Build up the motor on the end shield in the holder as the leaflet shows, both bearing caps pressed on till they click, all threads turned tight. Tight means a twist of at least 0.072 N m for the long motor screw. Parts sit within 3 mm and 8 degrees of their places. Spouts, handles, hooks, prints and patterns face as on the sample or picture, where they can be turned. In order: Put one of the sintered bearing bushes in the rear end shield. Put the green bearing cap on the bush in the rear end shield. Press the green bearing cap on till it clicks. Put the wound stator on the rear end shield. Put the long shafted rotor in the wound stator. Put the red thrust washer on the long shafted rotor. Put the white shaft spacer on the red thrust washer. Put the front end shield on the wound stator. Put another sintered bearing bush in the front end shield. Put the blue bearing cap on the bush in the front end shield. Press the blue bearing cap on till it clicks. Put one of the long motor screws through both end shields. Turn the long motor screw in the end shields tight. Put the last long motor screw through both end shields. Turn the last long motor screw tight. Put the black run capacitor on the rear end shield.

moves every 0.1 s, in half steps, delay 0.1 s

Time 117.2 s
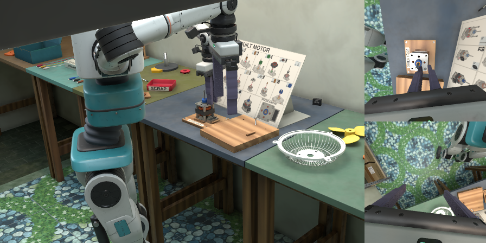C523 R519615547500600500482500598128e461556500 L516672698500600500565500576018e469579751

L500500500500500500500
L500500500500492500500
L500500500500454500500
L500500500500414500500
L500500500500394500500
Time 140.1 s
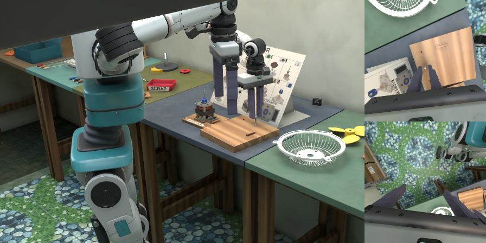C523 R519615547500600500482500598128e461556500 L556678669500600500411500454021e497587710

hold
L500500500500500500479
hold
hold
hold
hold
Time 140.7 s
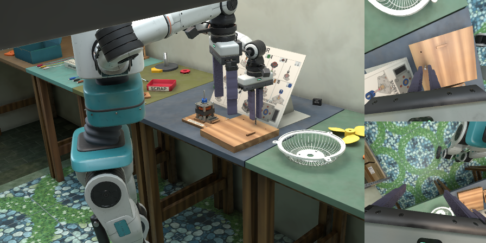C523 R519615547500600500482500598128e461556500 L556679669500600500411500454008e497588710

hold
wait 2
L500486500
L500468500
L500442500500494500500
L495422502499484502500
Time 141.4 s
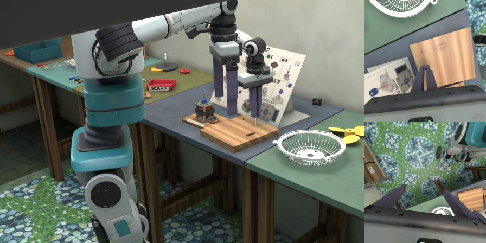C523 R519615547500600500482500598128e461556500 L556675669501600500411501454008e497586711

L474414514499474502500
L448422528499468502500e470438560
L426446542500464500500e459444574
L412470551499464502500e446460585
L405482553499464502500
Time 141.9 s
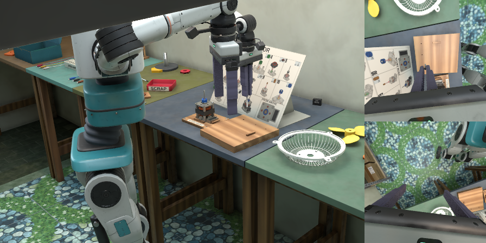C523 R519615547500600501482499598128e461556500 L545655674501600500425501434008e490571724

L405484553501464503500
L405484553501464503500
L405484553499464504500
L405488553499464504500
L408496550501466503500e422496557
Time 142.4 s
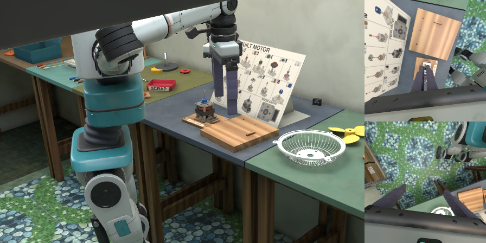C523 R519615547500600501482499598128e461557500 L519650689501600500452500412008e472565745

L424514541501470503500e438504542
L444530531501476503500
L465532520501484503500
L481522510500490500500
L492510506
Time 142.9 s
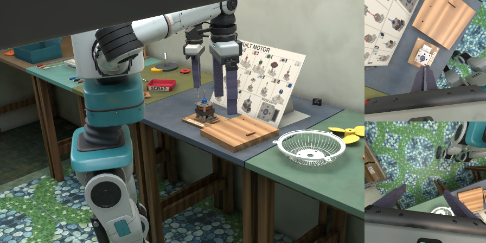C523 R519615547500600500482500598128e461556500 L501654699500600500475500403008e457567756

L497504503500498500500
hold
hold
hold
L500510500502500501500
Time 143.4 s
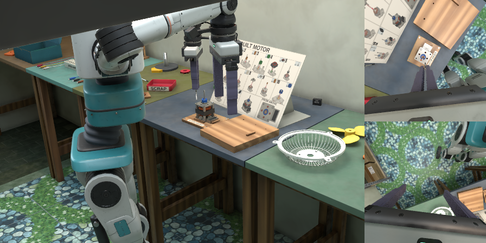C523 R519615547500600500482500598128e461556500 L500655700500600500478500402008e455568757

L500518500504500499500
L502522501
L500522500
L500526500
L500530500
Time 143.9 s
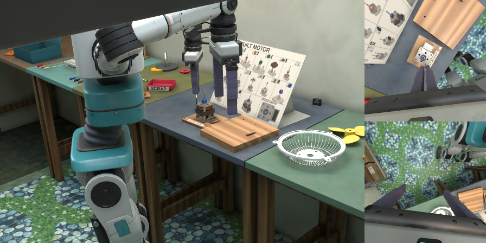C523 R519615547500600500482500598128e461556500 L500661700500600502478502402008e458569756

L500526500
L500522500
L500524500
L500526500
L500522500498500499500e506504496
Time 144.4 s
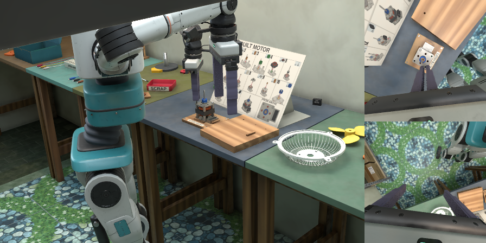C523 R519615547500600500482500598128e461556500 L500668700500600502478502402008e460573756

L503514499496500501500
L502506501
hold
L502500501
hold
L502500501500508500500
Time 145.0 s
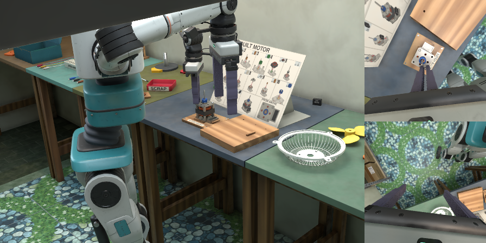C523 R519615547500600500482500598128e461557500 L500671700500600500478500402008e460573756

L502500501500546500500
L502500501500586500500
L503500499500604500500e503496499
L503500499498608499500
L501500498498610499500
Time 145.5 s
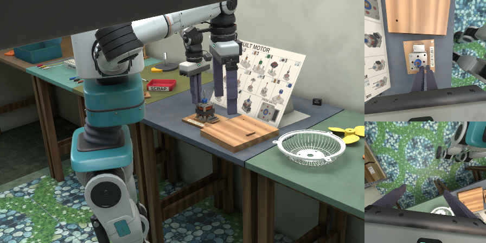C523 R519615547500600500482500598128e461556500 L500671700500600500423500436008e460573755

L501500498500610500500e503494497
L501500498500608500500
L501500498500608500500e496512505
L500500500500608500500
L500500500500608500500
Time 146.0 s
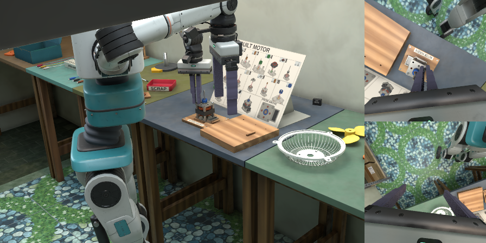C523 R519615547500600500482500598128e461556500 L500671700500600500406500534008e460574756

L500500500500608500500
L500500500499608502500
L499500502499608502500e500494500
L499500502500608500500
L500500500500608500500
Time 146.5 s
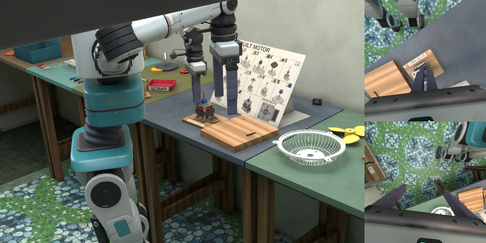C523 R519615547500600500482500598128e461556500 L501671700500600500481500598008e460575756

L500500500500608500500e500496500
L500500500500608500500
L500500500500602500510
L500500500500562500505
L500500500500522500500
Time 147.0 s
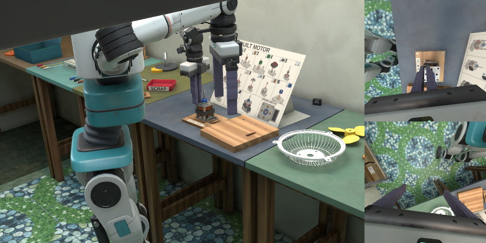C523 R519615547500600500482500598128e461557500 L500671700500600500570500572008e460574756

hold
L500500500500492500500
L500500500500452500500e500494500
L500500500500412500500
L500500500500394500500
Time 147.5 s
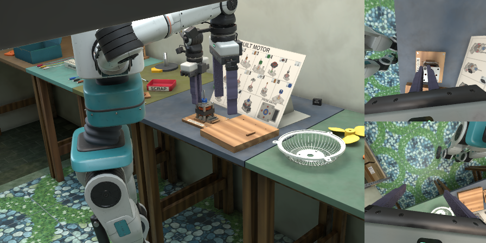C523 R519615547500600500482500598128e461556500 L501671700500600500554500584013e460574756

L499500502500390500500e497502501
L500500500500390500500
L501500498500392500500
L500500500500392500500e500502500
L499500502500392500500
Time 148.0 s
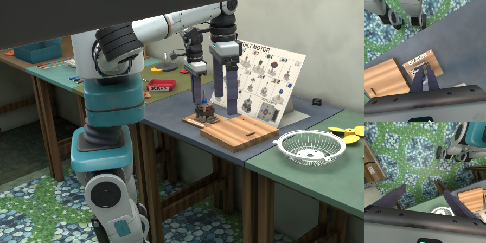C523 R519615547500600500482500598128e461557500 L501671699500600500454500589013e460575756

L500500500500390500500
L500500500500390500500e501502498
L501500503500392500500
L500500500500392500500
L498500499500390500500e503502497
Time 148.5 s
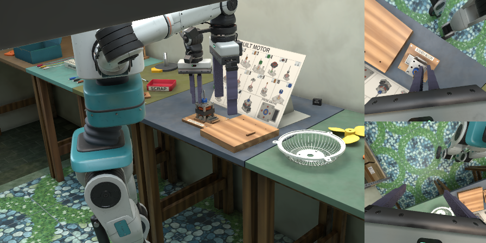C523 R519615547500600500482500598128e461557500 L501671700500600500400500506013e459576756

L500500500500390500500
L502500501500392500500
L500502500500392500500e500502500
L500502500500392500500
L500500500502392501500
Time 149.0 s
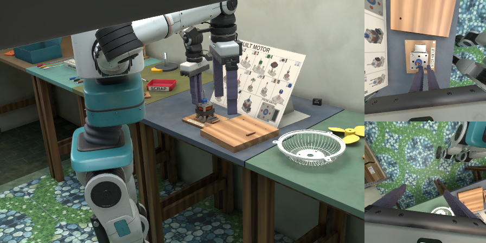C523 R519615547500600500482500598128e461556500 L500671700500600500445500417013e459576757

L500500500502390501500
L501500498500390500500e500500500
L500500500500390500500
L500500500500392500500
L500500500501392498500e501502498
